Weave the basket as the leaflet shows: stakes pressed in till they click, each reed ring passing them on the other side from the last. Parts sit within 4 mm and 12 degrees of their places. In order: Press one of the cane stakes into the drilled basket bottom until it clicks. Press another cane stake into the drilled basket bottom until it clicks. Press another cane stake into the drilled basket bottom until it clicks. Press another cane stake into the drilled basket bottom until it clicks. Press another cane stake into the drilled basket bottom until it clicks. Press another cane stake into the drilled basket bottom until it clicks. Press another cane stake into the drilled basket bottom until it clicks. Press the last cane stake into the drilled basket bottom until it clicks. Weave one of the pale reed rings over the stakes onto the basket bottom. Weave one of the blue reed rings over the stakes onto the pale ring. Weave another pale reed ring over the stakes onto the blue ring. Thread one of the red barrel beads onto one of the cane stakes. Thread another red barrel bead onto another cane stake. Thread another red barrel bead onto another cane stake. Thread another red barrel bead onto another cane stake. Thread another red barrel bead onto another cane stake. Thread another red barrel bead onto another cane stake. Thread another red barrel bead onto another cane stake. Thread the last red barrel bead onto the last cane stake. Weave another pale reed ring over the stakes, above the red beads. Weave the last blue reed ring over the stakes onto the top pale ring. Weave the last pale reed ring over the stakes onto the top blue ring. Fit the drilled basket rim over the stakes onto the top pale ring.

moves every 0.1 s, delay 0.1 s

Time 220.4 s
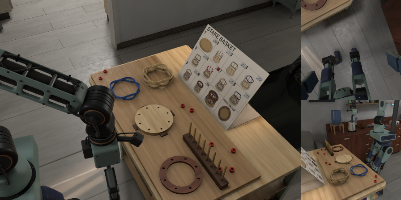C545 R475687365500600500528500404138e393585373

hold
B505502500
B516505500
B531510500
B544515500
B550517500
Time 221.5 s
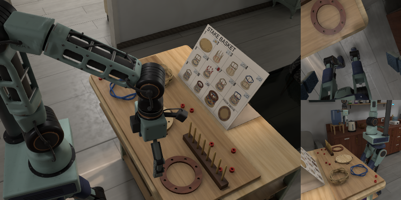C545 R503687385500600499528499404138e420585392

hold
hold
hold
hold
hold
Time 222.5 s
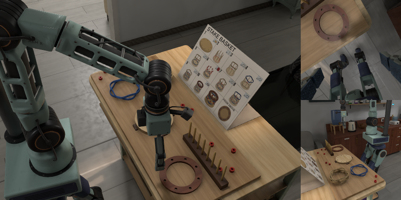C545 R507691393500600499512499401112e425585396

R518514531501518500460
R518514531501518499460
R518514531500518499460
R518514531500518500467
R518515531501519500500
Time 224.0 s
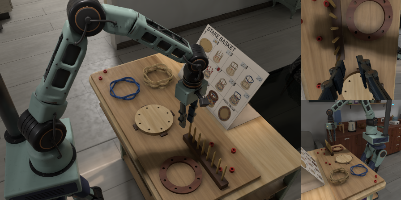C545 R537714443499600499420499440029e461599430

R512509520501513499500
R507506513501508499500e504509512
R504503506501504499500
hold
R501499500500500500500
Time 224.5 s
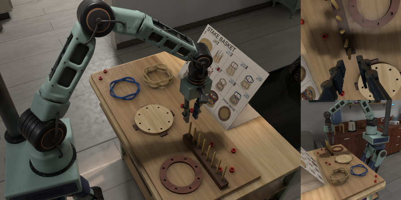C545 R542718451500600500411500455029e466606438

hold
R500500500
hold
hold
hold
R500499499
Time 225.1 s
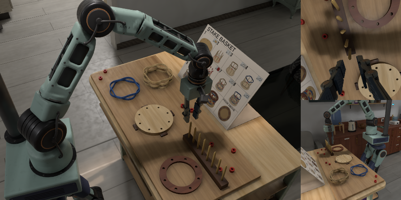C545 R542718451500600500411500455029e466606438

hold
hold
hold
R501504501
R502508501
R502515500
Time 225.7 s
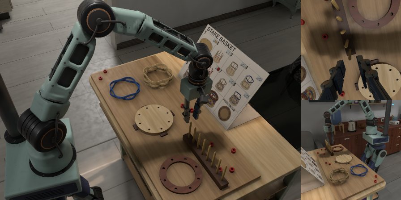C545 R542719451500600500411500455029e466606438

R501521500
R500521500
R500517500
R500509500
hold
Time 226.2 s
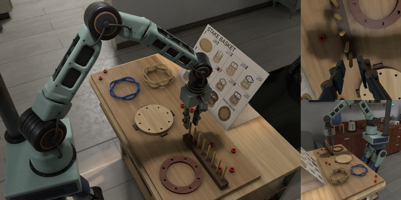C545 R543728451500600500411500454029e470609440

hold
R500500500500500500472
hold
hold
hold
hold
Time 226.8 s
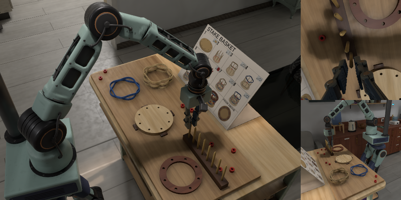C545 R543728451500600500411500454011e470610440

hold
hold
hold
R499490500
R499480500
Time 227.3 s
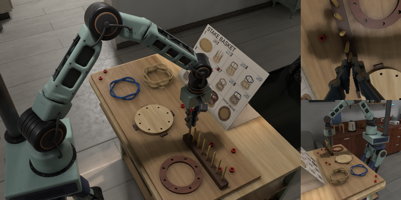C545 R543728451500600500411500454007e470610440

R500474499
R498473501
R488478512
R477486523
R468494531
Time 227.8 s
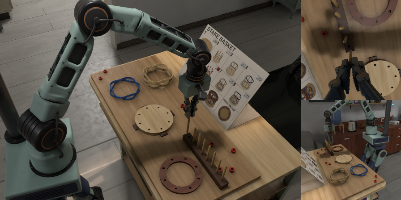C545 R539715454500600500411500455007e464604438

R465499535
R464502536
R463502536
R463503535
R463502535
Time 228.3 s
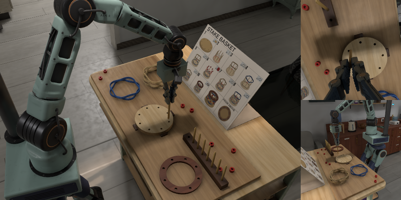C545 R520715473500600500411500455007e452600441

R464502535500499501500
R465503534
R471505529
R477507522
R485509514
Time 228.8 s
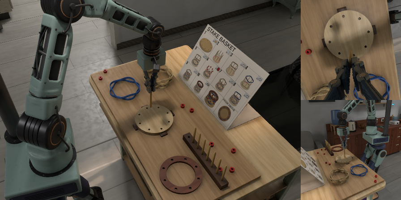C545 R503717491500600500411500454007e444600445

R491510509
R496507504
hold
hold
hold
R501503502
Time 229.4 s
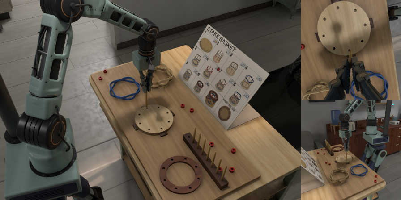C545 R499720494500600500411500454007e442601448

R502505504
R501506503
R500504501
R500503500
R500504500
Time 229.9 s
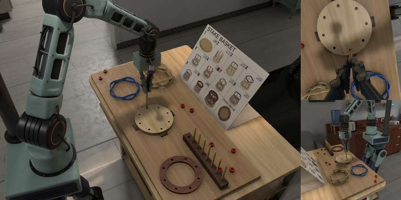C545 R500722495500600500411500454007e443602449

R500507500
R500509500
R500513500
R500516500
R500511500
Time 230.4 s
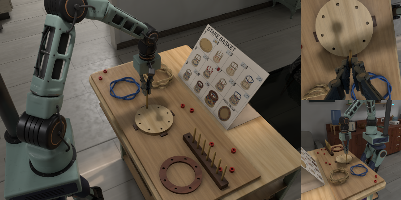C545 R500727495500600500411500454007e444604451

hold
R500505500
R500502500
hold
hold
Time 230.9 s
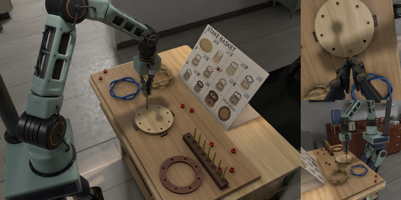C545 R500727495500600500411500454007e445604451

R500500500
hold
hold
hold
R500500500500500500521
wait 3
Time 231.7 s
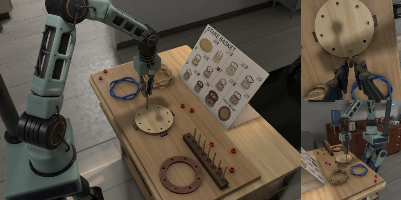C545 R500727495500600500411500454019e444604451

hold
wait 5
R501501501
hold
hold
hold
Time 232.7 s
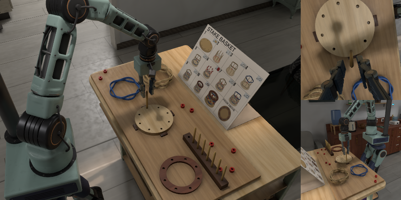C545 R500728495500600500411500454028e445604452

R499484499
R501469497
R512470486
R524483474
R532494466
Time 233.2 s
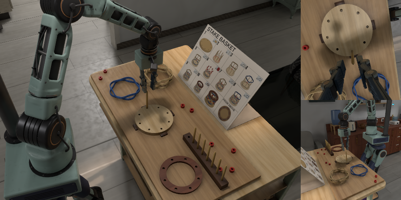C545 R503717491500600501411500454028e443601447

R534499464
R533501464
R533501464
R534501464
R533501465
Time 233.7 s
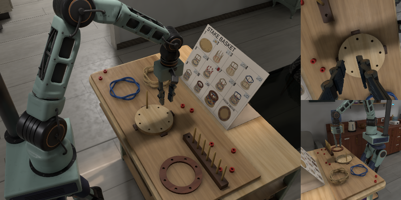C545 R521717471499600500411500454028e452600441

R533501465500500499500
R533501464
R534501464
R532502466
R528507470
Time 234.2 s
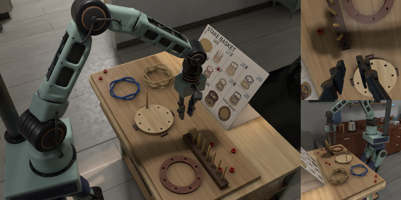C545 R539717452500600500411500454028e463603437

R522512477
R512518487
R504522496
R500519500
R500513500
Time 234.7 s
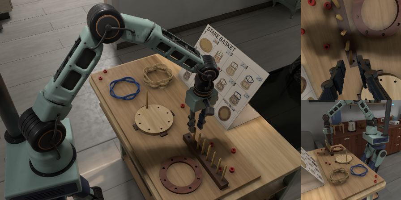C545 R546726444499600500411500454028e472608435

R500506500
hold
hold
R499500500
R499500500500501500472
R499500500
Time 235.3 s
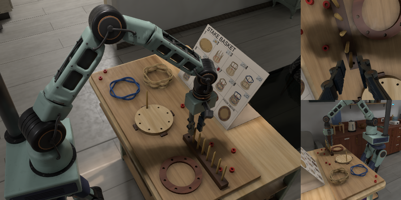C545 R546728444500600500411500454028e473610436

hold
hold
hold
hold
hold
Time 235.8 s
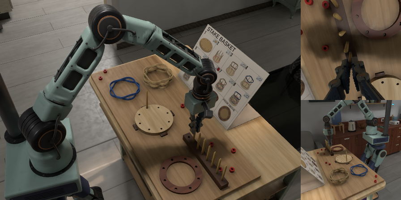C545 R546728444500600500411500454007e473610436

hold
R500490500
R500480500
R500473500
R497474501
R485478511
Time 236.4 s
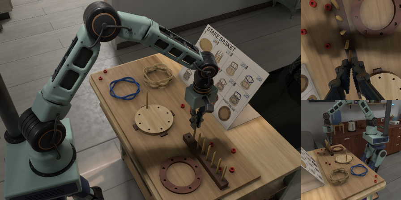C545 R546720444500600500411500455007e470607435

R471486522
R461494529
R457499532
R456502532
R455502533
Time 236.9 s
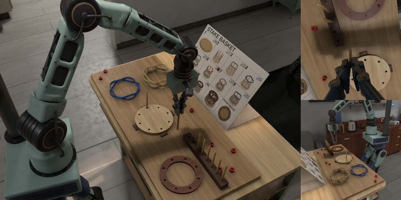C545 R528715457501600500411501455007e457599435

R454502534
R455502533e475495505
R455502533
R456502532
R462504527
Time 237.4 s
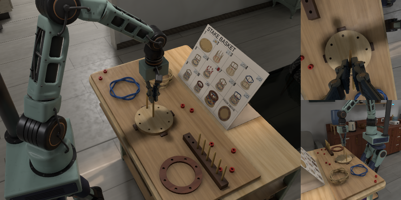C545 R504716476501600500411501455007e443596436

R470506522500500501500
R480509516
R489511509
R495508504
hold
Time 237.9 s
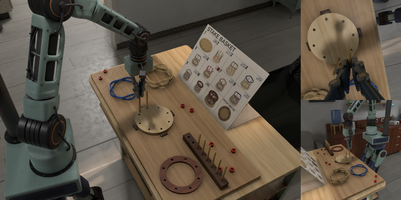C545 R492720485500600500411500455007e438596439

hold
hold
R499504501
R498507502
R498508501
R499506500
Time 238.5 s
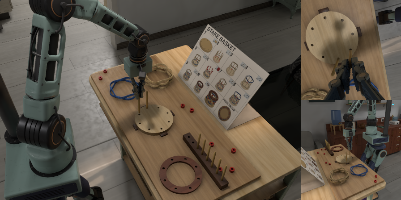C545 R491722485500600500411500455007e438597441

R500507500
R500509500
R500516500
R500520500
R501514500
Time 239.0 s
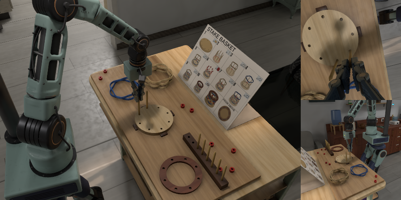C545 R491727485500600500411500454007e440598443

hold
R500505500
R499502500
R500501500
hold
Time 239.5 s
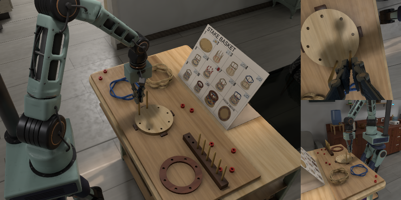C545 R491729485500600501411500455007e440599444

R500501500
hold
R500501500499500500521
hold
hold
R500499500
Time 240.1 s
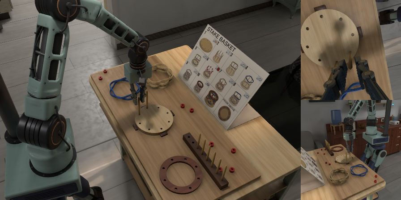C545 R491729485500600500411500455027e440599445

hold
hold
hold
R500482500
R503465498
R516468486
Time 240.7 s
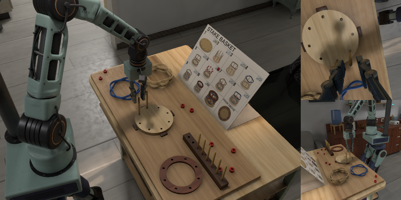C545 R491724485500600500411500455028e439598443

R530482475500499500500
R540493469
R541499467
R541502466
R542502466
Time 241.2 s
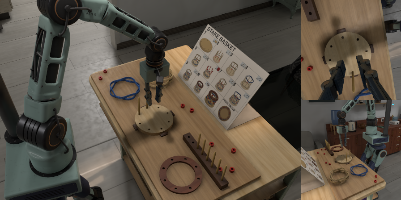C545 R509717471500600500411500454028e444596436

R542501466
R541501467
R542501466
R542501466
R542502466
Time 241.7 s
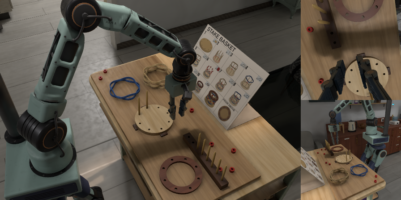C545 R531717452499600500411499454028e457600435

R540503468501500499500
R536507471
R528512476
R515518488
R505522497
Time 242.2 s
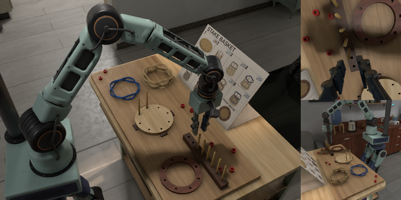C545 R549721437499600500411500454028e472607432

R500519501
R500514500
R500507500
hold
hold
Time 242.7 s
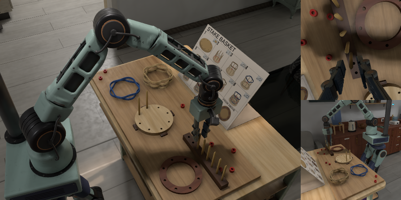C545 R550729437500600500411500454028e476611433

hold
R500500500500500500472
hold
hold
hold
hold
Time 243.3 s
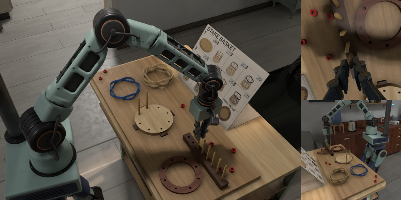C545 R550729437500600500411500454008e476611433

hold
hold
hold
R500490499
R500480499
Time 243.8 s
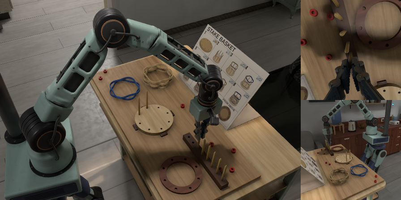C545 R550729437500600500411500454007e476611433

R500473500
R498474503
R489478516
R480485532
R473493543
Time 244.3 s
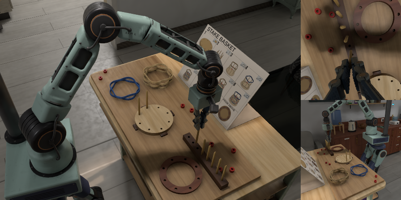C545 R547716441500600501411501454007e470606432

R470500547
R469502548e480498519
R469502548500500501500e481499519
R470502547
R470502548
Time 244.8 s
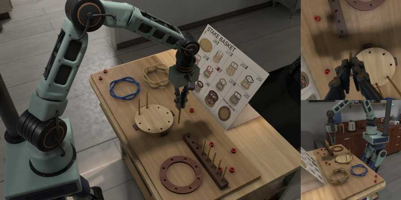C545 R531715467500600500411500454007e459603440

R470502547
R470502547
R473504541
R478506533
R486509522
